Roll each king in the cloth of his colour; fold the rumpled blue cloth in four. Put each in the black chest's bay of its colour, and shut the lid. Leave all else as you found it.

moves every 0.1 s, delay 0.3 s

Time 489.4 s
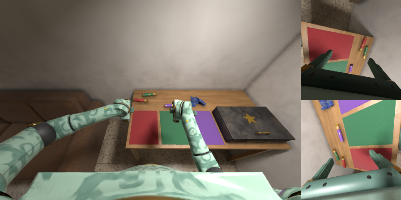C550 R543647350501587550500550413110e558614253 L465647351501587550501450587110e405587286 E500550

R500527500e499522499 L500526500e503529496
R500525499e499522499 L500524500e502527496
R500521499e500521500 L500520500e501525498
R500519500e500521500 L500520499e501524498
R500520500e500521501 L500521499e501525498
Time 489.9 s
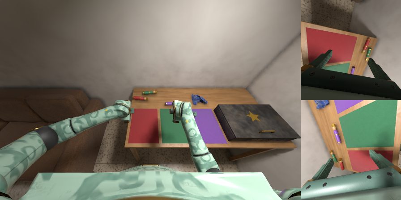C550 R543648349501587550499550413110e558614252 L465648350501587550501450587110e406590283 E500550

R500521500e500521500 L500521500e501524499
R500521499e500521500 L500521500e501524499
R500521499e500522500 L500521500e501524499
R500520500e500522501 L500519499e501525499
R500519500e501522501 L500519499e501525499
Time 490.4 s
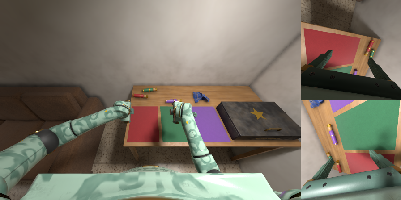C550 R543648348501587550499550413110e558613251 L465649349501587550501450587110e406591281 E500550

R500520500e501522501 L500521500e501525499
R500521500e500522501 L500521500e502525499
R500520500e500522501 L500519500e501526498
R500514499e502522502 L500514500e501525499
R500508499e502515502 L500509499e501519498
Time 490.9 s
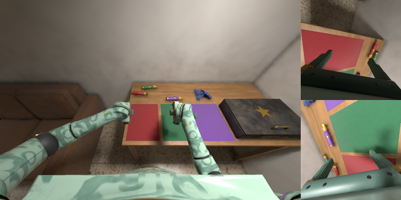C550 R542648347501587550499550413110e558613250 L465648348501587550501450587110e406592279 E500550

Le502509498
hold
hold
hold
L500500500
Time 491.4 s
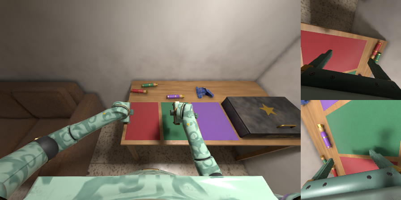C550 R542646345501587550499550413110e559615249 L465646346501587550501450587110e407595276 E500550

R500500500
hold
Re501504501 Le500503501
R500499500e501507502 L500499500e499506502
Re502510503 Le498508503
Re503511504 Le498509503
Re503513505 Le498511503
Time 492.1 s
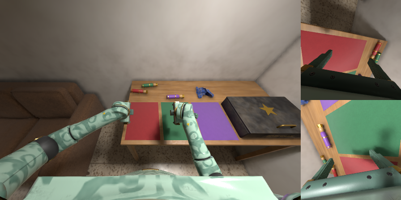C550 R542645345501587550499550413110e559614249 L465645346501587550501450587110e407595276 E500550

Re503514506 Le498513504
R500499500e504516507 Le498514505
Re505517509 Le498516506
Re505519510 L500499500e498517506
Re506520511 Le498518507
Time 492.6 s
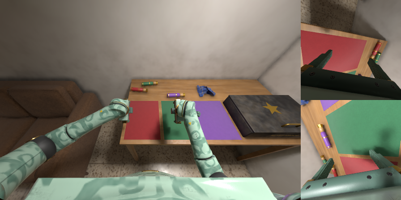C550 R542638344501587550499550413110e560614250 L465638345501587550501450587110e406593277 E500550

Re507520513 Le499518508
Re508519514 Le499518508
R501499500500501500500e508518515 Le499518509
Re508518516 Le500518509
Re509517517 Le500518510
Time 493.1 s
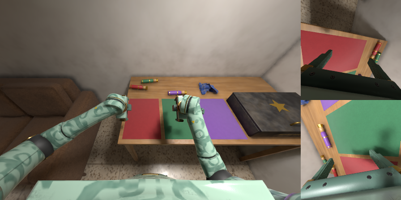C550 R542627341500587550500550413110e563613252 L465627342501587550501450587110e404591277 E500550

Re510517518 Le500518511
R500500501e512516520 Le501517511
Re514514521 Le501517512
Re515513522 Le501516512
Re517512523 L500500500e500515513
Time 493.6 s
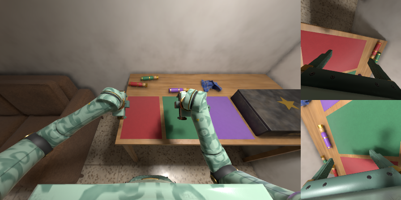C550 R542614337501587550499550413110e569611258 L465615338501587550501450587110e404590279 E500550

R500500500e519509525 Le500513514
Re521506526 Le499512515
Re519504523 Le499509513
Re515502518 L499500500e499506511
R500500500e512500514 Le499504508
